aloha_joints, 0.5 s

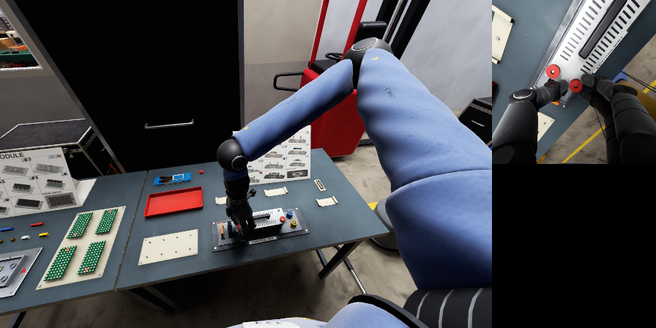R joints 101 24 -119 133 -66 -9 -16, 499 -68 100, 0 -1 -100, -86 -50 0, 21, tips 0 -22 176, 15 21 178, -15 21 178. Torso joints 806. Base. Head -12 43. Camera 138 -22 777, 71 -14 -68, -20 -98 0
[1.759, 0.423, -2.079, 2.315, -1.146, -0.158, -0.282, 0.14, 0.000, -0.022, 0.176, 0.015, 0.021, 0.178, -0.015, 0.021, 0.178, 0.806, 0.000, 0.000, 0.000, -0.202, 0.749]

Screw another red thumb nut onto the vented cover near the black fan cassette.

[1.757, 0.424, -2.080, 2.313, -1.144, -0.160, -0.285, 0.01, 0.000, -0.010, 0.173, 0.015, 0.010, 0.175, -0.015, 0.009, 0.175, 0.806, 0.000, 0.000, 0.000, -0.204, 0.750]
